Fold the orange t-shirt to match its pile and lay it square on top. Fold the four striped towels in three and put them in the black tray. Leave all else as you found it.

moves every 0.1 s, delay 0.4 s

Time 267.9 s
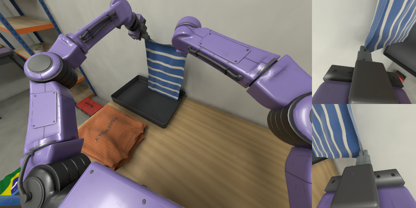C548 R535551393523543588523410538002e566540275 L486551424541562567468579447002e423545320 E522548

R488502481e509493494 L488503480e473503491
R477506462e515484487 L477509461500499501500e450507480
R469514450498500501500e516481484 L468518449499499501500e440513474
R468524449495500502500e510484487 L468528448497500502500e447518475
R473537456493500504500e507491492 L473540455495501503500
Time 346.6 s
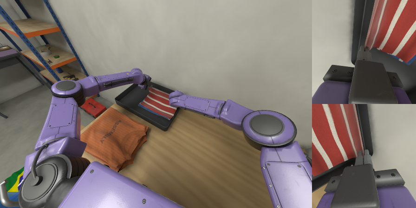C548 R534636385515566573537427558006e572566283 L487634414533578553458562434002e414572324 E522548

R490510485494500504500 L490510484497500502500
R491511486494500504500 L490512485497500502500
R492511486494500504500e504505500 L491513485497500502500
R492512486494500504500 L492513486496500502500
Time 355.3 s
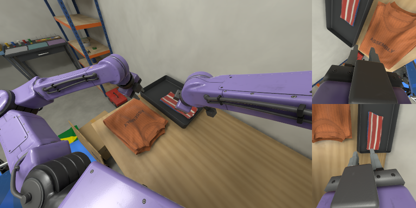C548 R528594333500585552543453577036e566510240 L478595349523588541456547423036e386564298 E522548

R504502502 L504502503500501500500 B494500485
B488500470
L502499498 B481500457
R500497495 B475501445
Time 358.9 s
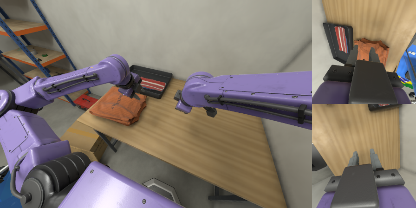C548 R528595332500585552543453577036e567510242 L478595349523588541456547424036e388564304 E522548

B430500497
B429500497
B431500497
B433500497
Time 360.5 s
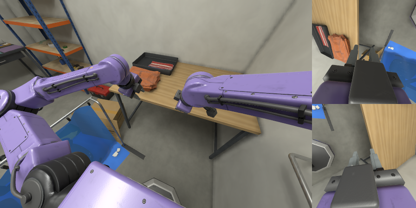C548 R528594333500585552543453577036e567510240 L478595350523588541456547424036e388564303 E522548

B490501476
B487501469
R501499498 L501499498 B484501462
B482501455
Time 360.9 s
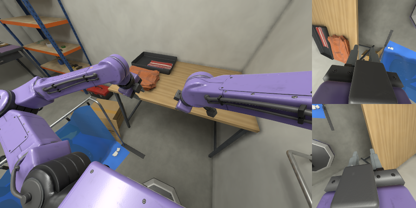C548 R528595332500586552543453577036e566510239 L478595349523588541456547424036e387564300 E522548

B479501448
L501500500 B477502443
B475502438
R501499498 B473502434
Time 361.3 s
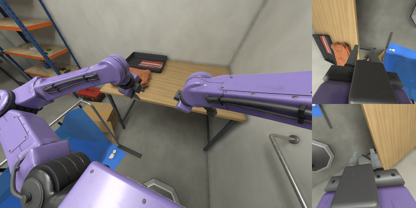C548 R528595332500585552543453577036e566510242 L478595349523588541456547424036e386564301 E522548

B471502430
B469502425
L500499499 B468503422
B467503420
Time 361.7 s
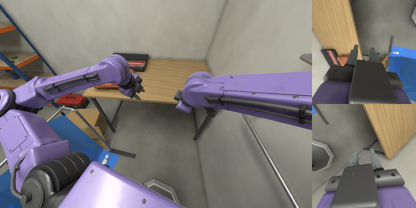C548 R528595332500585552543453577036e566510239 L479595350523588541456547424036e387564302 E522548

B466503419
L500500500 B466503418
B466503417
B466503417
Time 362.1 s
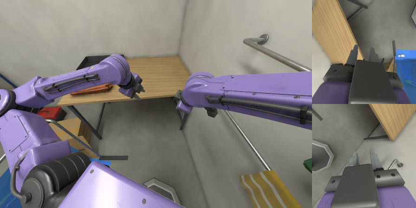C548 R528595332500585552543453577036e567510243 L479595350523588541456547424036e386564300 E522548

R500500500 B466503418
B467503419
B468503422
B469503425
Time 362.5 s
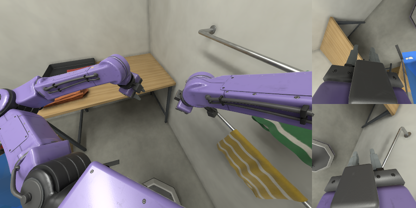C548 R528595332500585552543453577036e567510243 L479595350523588541456547424036e386564301 E522548

B471503429
B473502434
B475502439
R499500501 B476502442
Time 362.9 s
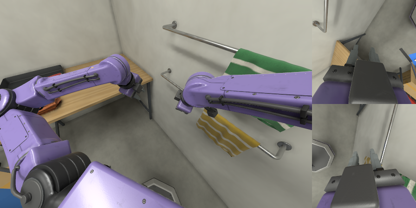C548 R528595332500585552543453577036e567510239 L479595350523588541456547424036e388564302 E522548

L499500500 B478502447
B481502454
B484502461
L499500501 B487502467
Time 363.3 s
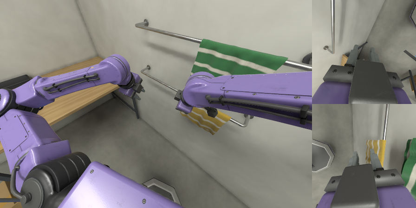C548 R528595332500585552543453577036e567510242 L479595350523588541456547424036e386564301 E522548

R499501501 B490501474
B493501481
B496501488
R499500501 L499500500
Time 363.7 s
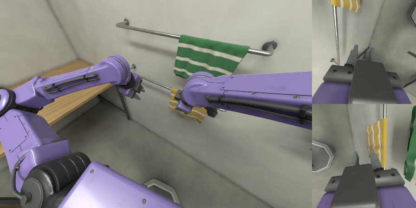C548 R528595333500585552543453577036e567510240 L479595350523588541456547424036e388564302 E522548

hold
hold
hold
hold
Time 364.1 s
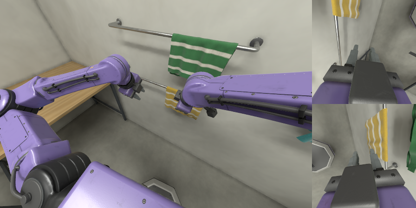C548 R528595333500585552543453577036e566510240 L479595350523588541456547424036e388564302 E522548

hold
L500500500
hold
hold
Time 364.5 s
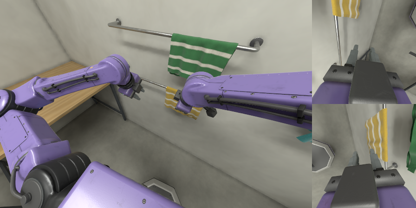C548 R528595333500585552543453577036e566510240 L478595349523588541456547424036e387564302 E522548

hold
B500500500 E497497
E479483
E452461
E427440
E420434
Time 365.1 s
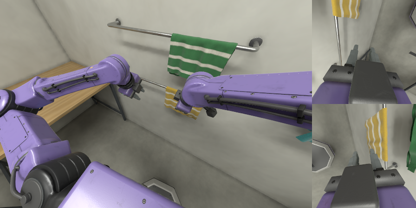C548 R528595333500585552543453577036e566510240 L478595349523588541456547424036e387564302 E522548

E435447
hold
hold
hold
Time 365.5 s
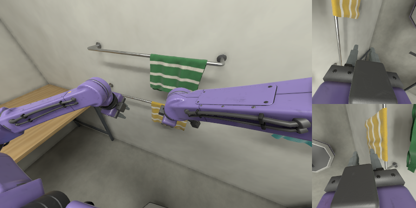C538 R506598335490585551527453584036e563513252 L455598341515588545472547416036e375568276 E510538

hold
hold
hold
hold
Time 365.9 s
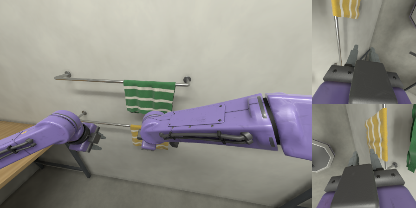C530 R488601334481585548511453588036e558517262 L436601331506588547488547413036e369571253 E500530

R500501500
R500503500 L500503500
R500506500e500507500 L500507500e500507500
R500510500e501512500 L500511500e500512500
R500514500e501516500 L500514500e500516500
R500517500e501518500 L500516500e500517500
R500521500e500521500 L500521500e500521500
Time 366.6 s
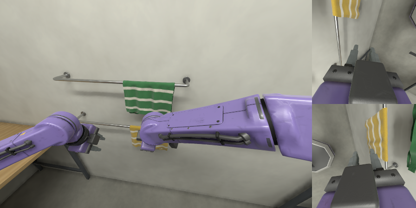C530 R487602334481585548511453588036e558517262 L435602331506588547488547413036e369571253 E500530

R500525500e499523500 L500524500e500524500
R500528500e498524500 L500528500e500525500
R501529500e498524500 L500529500e500525499
R501526500e499524500 L501526500e500525500
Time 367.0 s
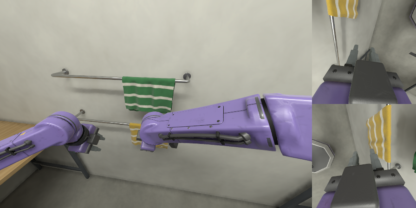C530 R487601334481585548511453588036e558517262 L435601331506588547488547413036e369571252 E500530

R500525500e500524500 L501525499e500524500
R500523499e500524500 L501524499e500524500
R500524499e500524500 L500523500e500524500
R500523500e500524500 L500523500e500524500
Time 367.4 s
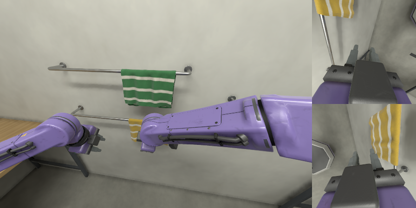C530 R488603334481585548511453588036e557516262 L435603331506588547488547413036e369570252 E500530

R500524500e500524500 L500524500e500524500
R500523500e500524500 L500523500e500524500
R501524500e500524500 L500524500e500524500
R501523500e500524500 L500523500e500524500
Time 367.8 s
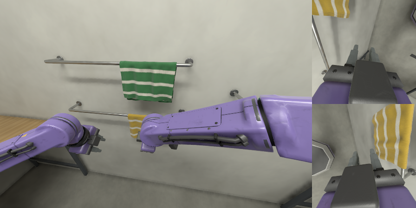C530 R487603333481585548511453588036e557516262 L435603331506588547488547413036e369570252 E500530

R500525500e500524500 L500525500e500524500
R500524500e500524500 L500524500e500524500
R500524500e500524500 L500523500e500524500
R500522500e501524500 L500522500e500523500
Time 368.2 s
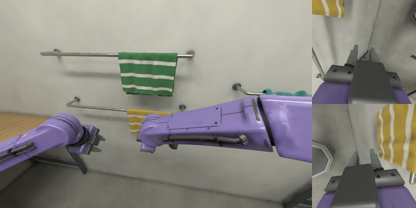C530 R487603334481585548511453588036e557516262 L435603331506588547488547413036e369570252 E500530

R500524500e500524500 L500524500e500524500
R500524500e500524500 L501524500e500524500
R500524500e500524500 L500524500e500524500
R500523500e501524500 L500523500e500524500
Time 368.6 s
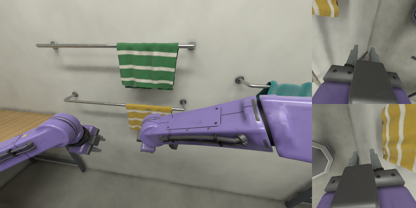C530 R488603334481585548511453588036e557517262 L435603331506588547488547413036e369571252 E500530

R500524500e500524500 L500525500e500524500
R500524500e500524500 L500524499e500524500
R500524500e500524500 L500523500e500524500
R501524500e500524500 L500524500e500524500
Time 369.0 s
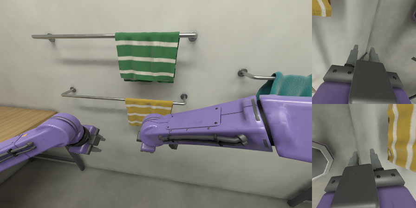C530 R487603334481585548511453588036e557517262 L435603331506588547488547413036e369571252 E500530

R501523499e501524500 L501524500e500524500
R500524500e500524500 L501524500e500524500
R500523500e500524500 L500523500e500524500
R500524500e500524500 L500523500e500524500
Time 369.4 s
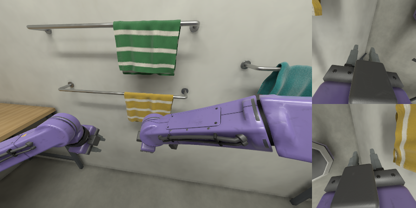C530 R487603334481585548511453588036e557516262 L435603331506588547488547413036e369570252 E500530

R500523500e500524500 L500523500e500524500
R500523500e500524500 L500523500e500524500
R500524500e500524500 L500525500e500524499
R500525500e500524500 L500525500e500524499
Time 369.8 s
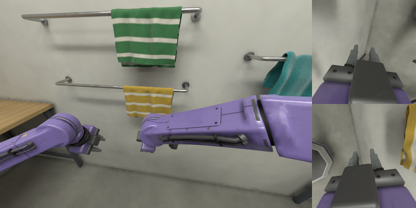C530 R488603334481585548511453588036e557517262 L435603331506588547488547413036e369571252 E500530

R500525500e500524500 L500525500e500524500
R500524500e500524500 L500523500e500524500
R500523500e501524500 L500523499e500524500
R500523499e501524500 L500523499e500524500
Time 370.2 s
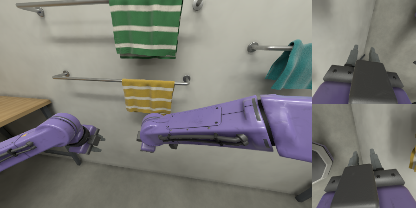C530 R487603334481585548511453588036e557516262 L435603331506588547488547413036e369570252 E500530

R500523499e500524500 L500524500e500524500
R500523500e500524499 L500523500e500524500
R500520500e502524499 L500520500e501523501
R501516500e503522499 L500516500e501520501
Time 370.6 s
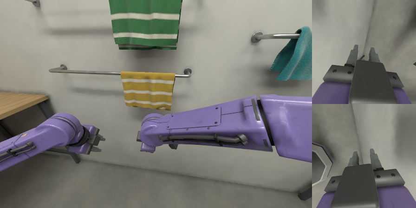C530 R487603334481585548511453588036e557516262 L435603331506588547488547413036e369570252 E500530

R500512500e502516500 L501512500e500515501
R500508500e501509500 L500508500e500509500
R500505500e500504500 L500505500e500504500
hold
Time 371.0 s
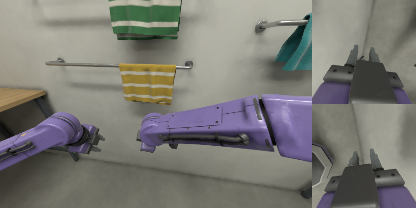C530 R487602333481585548511453588036e558516262 L435602331506588547488547413036e369570252 E500530

hold
R500500500
hold
hold
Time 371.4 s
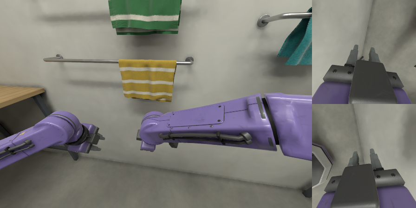C530 R488601334481585548511453588036e558516262 L435601331506588547488547413036e369570252 E500530

R503499502502500500500 L503498503503500500500
R507496503505500499500e502497494 L507496506506500499500
R512493506510500499500e503495489 L511493511509500498500
R515491508513500498500e502494484 L515491514512500498500
R519489510517500498500e498493478 L518489518516500498500
R521488511518500497500e499494478 L520488520519500498503
